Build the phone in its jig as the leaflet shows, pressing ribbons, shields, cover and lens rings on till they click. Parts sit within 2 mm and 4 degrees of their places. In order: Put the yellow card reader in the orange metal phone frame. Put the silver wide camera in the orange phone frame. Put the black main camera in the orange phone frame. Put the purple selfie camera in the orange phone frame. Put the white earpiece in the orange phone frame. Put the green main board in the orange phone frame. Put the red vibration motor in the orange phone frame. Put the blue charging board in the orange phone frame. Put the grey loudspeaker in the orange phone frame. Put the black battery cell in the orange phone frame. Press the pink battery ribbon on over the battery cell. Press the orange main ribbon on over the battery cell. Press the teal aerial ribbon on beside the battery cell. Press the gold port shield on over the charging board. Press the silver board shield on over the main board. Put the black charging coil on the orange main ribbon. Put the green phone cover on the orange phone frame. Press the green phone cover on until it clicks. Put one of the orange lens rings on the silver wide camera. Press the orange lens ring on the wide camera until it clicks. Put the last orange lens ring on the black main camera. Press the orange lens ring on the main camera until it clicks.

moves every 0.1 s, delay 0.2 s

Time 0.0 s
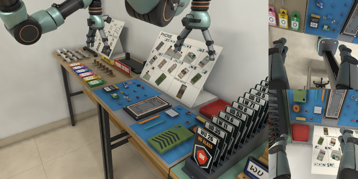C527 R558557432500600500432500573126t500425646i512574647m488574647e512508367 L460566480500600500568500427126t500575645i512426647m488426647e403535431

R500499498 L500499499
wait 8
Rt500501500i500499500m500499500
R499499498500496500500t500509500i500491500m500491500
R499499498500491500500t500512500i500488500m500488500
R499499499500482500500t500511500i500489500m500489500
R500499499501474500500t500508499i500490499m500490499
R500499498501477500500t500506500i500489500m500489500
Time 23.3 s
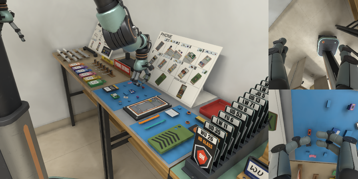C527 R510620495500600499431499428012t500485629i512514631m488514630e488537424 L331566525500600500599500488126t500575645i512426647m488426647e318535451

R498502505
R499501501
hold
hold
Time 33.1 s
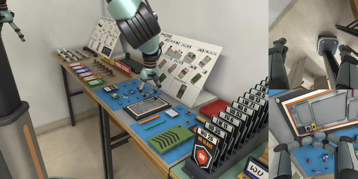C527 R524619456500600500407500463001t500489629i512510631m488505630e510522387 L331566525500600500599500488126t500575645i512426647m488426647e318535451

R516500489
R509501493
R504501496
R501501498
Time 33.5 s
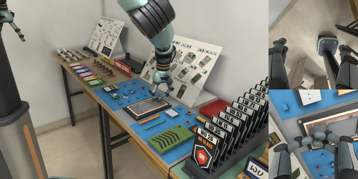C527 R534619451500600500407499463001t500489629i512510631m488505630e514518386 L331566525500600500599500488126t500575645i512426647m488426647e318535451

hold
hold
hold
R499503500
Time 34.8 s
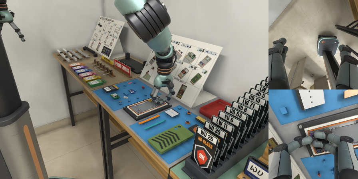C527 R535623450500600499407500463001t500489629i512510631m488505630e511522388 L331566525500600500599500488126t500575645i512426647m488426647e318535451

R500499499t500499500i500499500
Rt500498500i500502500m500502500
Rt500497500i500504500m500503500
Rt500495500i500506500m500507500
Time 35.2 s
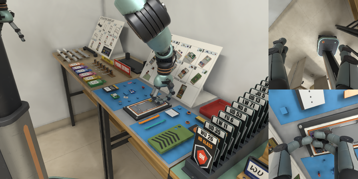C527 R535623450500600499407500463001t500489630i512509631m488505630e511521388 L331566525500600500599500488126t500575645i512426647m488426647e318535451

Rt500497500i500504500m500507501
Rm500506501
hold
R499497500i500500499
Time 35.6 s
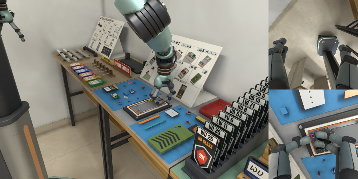C527 R535623450500600499407500463011t500485630i512514631m488511630e511521388 L331566525500600500599500488126t500575645i512426647m488426647e318535451

R499495500
R494492501500497500500
R484490505501493499500
R468491511502485499500
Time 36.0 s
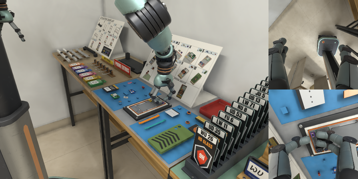C527 R535622450501600499407500463013t500485630i512514631m488513631e512521387 L331566525500600500599500488126t500575645i512426647m488426647e318535451

R450494517504478498500
R440497520504473497500
R436499521504471497500
R441501521504472497500
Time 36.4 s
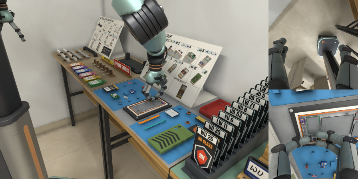C527 R520620456502600503419504441013t500485630i512514630m488514631e503526384 L331566525500600500599500488126t500575645i512426647m488426647e318535451

R450503518503476497500
R463504514503483497500
R475505509502488498500
R486505505501493499500
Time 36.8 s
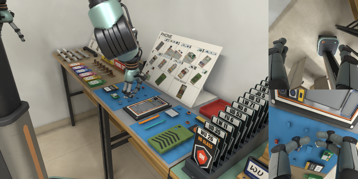C527 R497620464505599509446510416013t500485630i512514630m488514631e484536384 L330566525500600500599500488126t500575645i512426647m488426647e318535451

R494504501
hold
R500501499
hold
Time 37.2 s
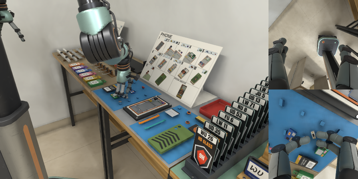C527 R492622466506599511454512412013t500485630i512514630m488514631e480537385 L331566525500600500599500488126t500575645i512426647m488426647e318535451

hold
hold
R500503499
R500506500
R500507500
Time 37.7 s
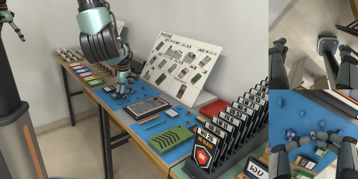C527 R492623466505599511453512412013t500485630i512514630m488514631e480538386 L331566525500600500599500488126t500575645i512426647m488426647e318535451

R500506500
R500504500
R500502500
hold
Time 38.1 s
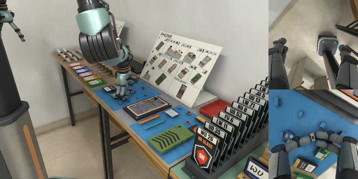C527 R492626466505599511453512412013t500485630i512514630m488514631e479538387 L331566525500600500599500488126t500575645i512426647m488426647e318535451

hold
hold
Rt500505500i500495500m500495500
hold
Rt500505500i500495500m500495500
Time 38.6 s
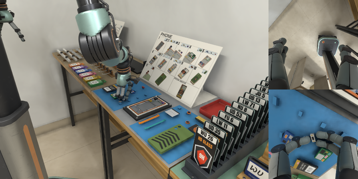C527 R492626467505599511453512412011t500486630i512514630m488513631e479538387 L331566525500600500599500488126t500575645i512426647m488426647e318535451

Rt500504500i500495500m500495500
Rt500499500i500495500m500499500
Rt500500498i500499499m500499499
Rt500503497i500499498m500498498
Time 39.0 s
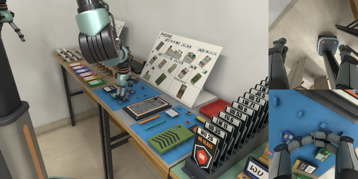C527 R492626466505599511453512412003t500489631i512509631m488509631e479538387 L331566525500600500599500488126t500575645i512426647m488426647e318535451

hold
R500498500
R500496499m500497499
R504491497500501500500
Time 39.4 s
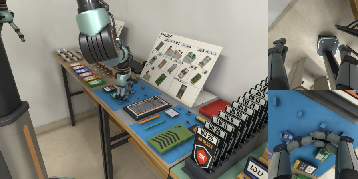C527 R492626467505599511453512412004t500489630i512509630m488509631e479538387 L331566525500600500599500488126t500575645i512426647m488426647e318535451

R510484494500503500500
R524482490499508502500
R543485485497515503500
R557490481496520504500
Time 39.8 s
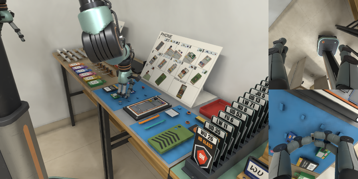C527 R496621464505599510449511415004t500489630i512509630m488509631e485535384 L330566525500600500599500488126t500575645i512426647m488426647e318535451

R562494480496521504500
R558497482496520504500
R549498484497517503500
R536500488498513501500
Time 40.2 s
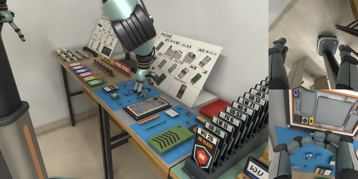C527 R520619457502600503427503432004t500489630i512509630m488509631e506524385 L331566525500600500599500488126t500575645i512426647m488426647e318534451

R525501491498509500500
R514502495499505500500
R506501497500502500500
R502501498500501500500
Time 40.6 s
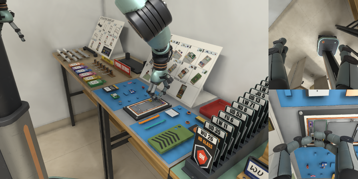C527 R532619453500600500418500443004t500489630i512509630m488509631e512520387 L331566525500600500599500488126t500575645i512426647m488426647e318535451

hold
hold
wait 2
R499503499501499501500
R499506499502499501500
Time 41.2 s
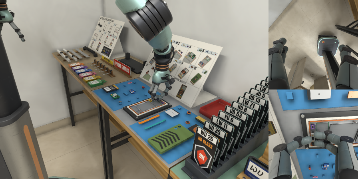C527 R532620453500600500417500444004t500489630i512509630m488509631e512520388 L331566525500600500599500488126t500575645i512426647m488426647e318535451

R499506499503500501500
R500504499
R500503499
R499502500
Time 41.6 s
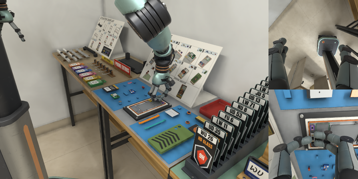C527 R532622453499600503417501444004t500489630i512509630m488509631e511521387 L331566525500600500599500488126t500575645i512426647m488426647e318535451

R499501500
hold
hold
Rt500503499i500498500m500496498
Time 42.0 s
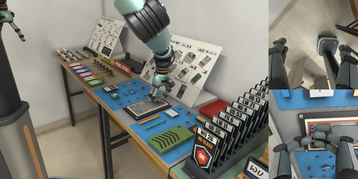C527 R532623453499600503417501444004t500489630i512509630m488509631e511522388 L331566525500600500599500488126t500575645i512426647m488426647e318535451

Rt500502499i500499500m500497498
Rt500501500m500499500
Rt500499500i500501500m500501500
Rt500498500i500503500m500503500
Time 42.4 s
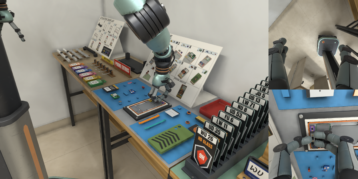C527 R532623453499600503417501444004t500489630i512509631m488509631e511522388 L331566525500600500599500488126t500575645i512426647m488426647e318535451

Rt500496500i500504500m500504500
Ri500504500m500504500
hold
hold
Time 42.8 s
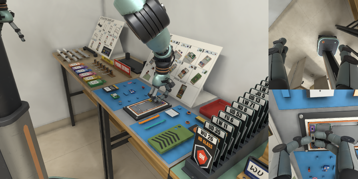C527 R532623453499600503417501444009t500486630i512512631m488511631e511522388 L331566525500600500599500488126t500575645i512426647m488426647e318535451

Rm500502500
R500497499
R498494499m500501500
R490491501
R479489503
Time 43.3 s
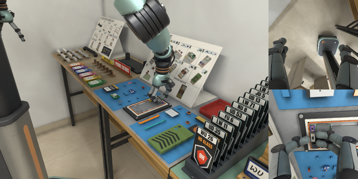C527 R532622453499600503417501444013t500484630i512514631m488514631e511521387 L331566525500600500599500488126t500575645i512426647m488426647e318535451

R463491508
R448493512499500500500
R439496514
R434497515499500499500
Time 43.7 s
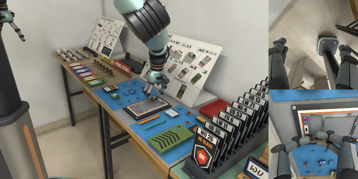C527 R521619456499600503417501444013t500484630i512514631m488514631e506524385 L331566525500600500599500488126t500575645i512426647m488426647e318535451

R437500515499500499500
R438501515
R448501512499500500500
R459501509499501500500
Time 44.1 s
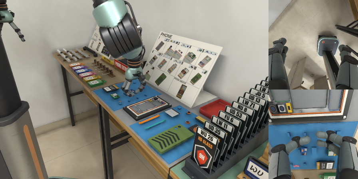C527 R495619462500600502417501444013t500484630i512514631m488514631e485536386 L331566525500600500599500488126t500575645i512426647m488426647e318535451

R471503506
R482504504499500500500
R491503502
R496502500
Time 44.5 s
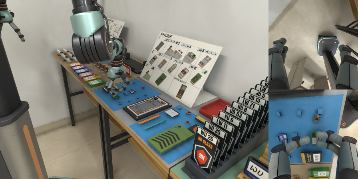C527 R480620466500600500417500445013t500484630i512514631m488514631e471540389 L330566525500600500599500488126t500575645i512426647m488426647e318535451

hold
hold
hold
hold
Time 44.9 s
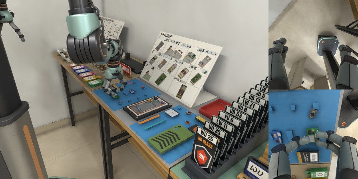C527 R478621466500600500417500444013t500484630i512514631m488514631e469541390 L331566525500600500599500488126t500575645i512426647m488426647e318535451

hold
R500502500t500492500i500509500m500508500
R500505500t500491500i500510500m500509500
R500505499
R500504499
R500504499
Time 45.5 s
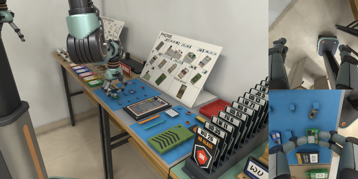C527 R478622466500600500417500444029t500477630i512522631m488522631e469541391 L331566525500600500599500488126t500575645i512426647m488426647e318535451

R500504499
R500503499
R500502499
hold
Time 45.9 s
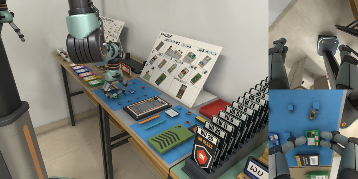C527 R478624466500600500417500444031t500475630i512524631m488523631e469541391 L331566525500600500599500488126t500575645i512426647m488426647e318535451

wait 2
Rt500508500i500495500m500494500
hold
Ri500495500
Rt500501498i500499499m500498499
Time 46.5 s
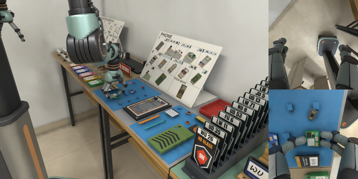C527 R478624466500600500417500444026t500478630i512522631m488521631e469541391 L331566525500600500599500488126t500575645i512426647m488426647e318534451

R500501499t500502497i500498498m500497498
hold
R501499500t500503498
R501496499m500498499
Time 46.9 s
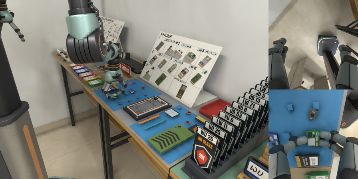C527 R478624466500600500417500444026t500478630i512521631m488521631e469541391 L330566525500600500599500488126t500575645i512426647m488426647e318535451

R504492498
R511487495
R524485490
R540488483
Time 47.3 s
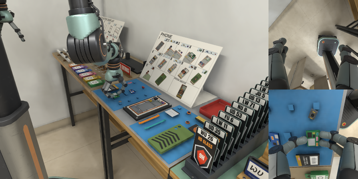C527 R479622466500600500417500444026t500478630i512521630m488521631e471540390 L331566525500600500599500488126t500575645i512426647m488426647e318535451

R555492479
R562495476
R563497476
R560499477
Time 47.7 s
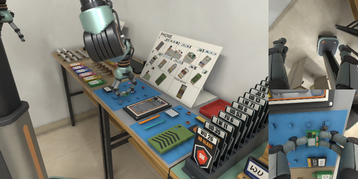C527 R497618459500600500417500444026t500478630i512521630m488521631e493532384 L330566525500600500599500488126t500575645i512426647m488426647e318535451

R553500480
R543500483
R531501487
R521502490
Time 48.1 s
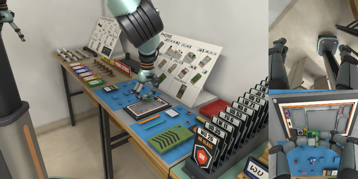C527 R521618451500600500417500444026t500478630i512521630m488521631e510520382 L331566525500600500599500488126t500575645i512426647m488426647e318534451

R512503494
R506502497
R502501499
hold
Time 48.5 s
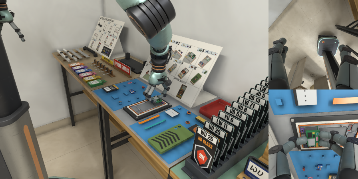C527 R529619447500600500417500444026t500478630i512521630m488521631e513518383 L331566525500600500599500488126t500575645i512426647m488426647e318535451

hold
hold
R499503499501500501500
R500506499501500502500
R500506499501500502500
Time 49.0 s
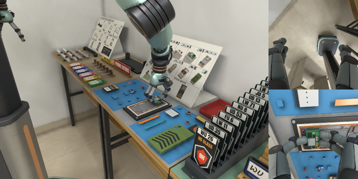C527 R529620447500600500417500444026t500478630i512521630m488521631e512518383 L331566525500600500599500488126t500575645i512426647m488426647e318535451

R500505500
R500504500
R500502500
hold
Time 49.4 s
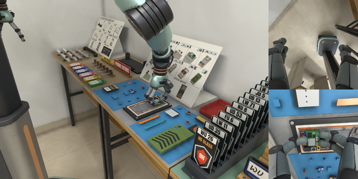C527 R529623447497600501417498444026t500478630i512521630m488521631e511520384 L331566525500600500599500488126t500575645i512426647m488426647e318535451

hold
hold
hold
Rt500501500i500499500m500498500
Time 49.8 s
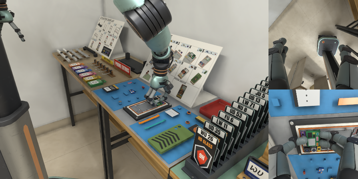C527 R529623447498600501417499444026t500479629i512522630m488521631e511520384 L331566525500600500599500488126t500575645i512426647m488426647e318535451

Rt500500501i500499500m500499500
R499499499t500498500i500502500m500502500
R499496499
R498493505i500501500
R495490516
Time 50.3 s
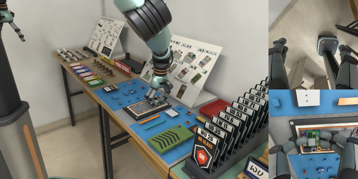C527 R529623447498600501417499444027t500478629i512522631m488522631e511520384 L331566525500600500599500488126t500575645i512426647m488426647e318535451

R489490532t500499500
R483492548
R478495559499500499500
R477498563499500498500
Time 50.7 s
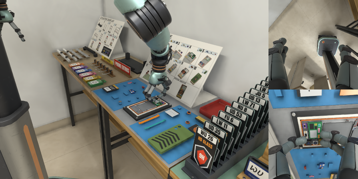C527 R526620456498600501417499444030t500476629i512523631m488523631e508525390 L331566525500600500599500488126t500575645i512426647m488426647e318535451

R478499560
R482500551
R486501537500501499500
R491502524
